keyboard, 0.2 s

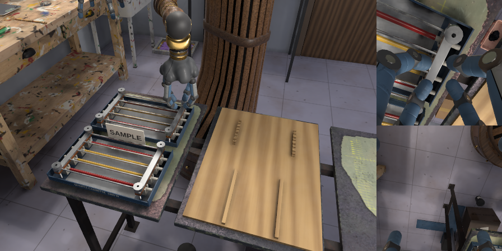R -420 494 1440, 0 100 0, 63 0 -77, 195, tips 0 -110 179, 109 0 179, 0 109 179, -109 0 179. L -34 628 869, -1 100 0, 63 0 78, 36, tips 0 28 179, 28 0 178, 0 -28 178, -28 0 178. Camera 730, 0 65 76, 100 1 0

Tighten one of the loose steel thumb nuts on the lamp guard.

L> a5 s17 q23 x1
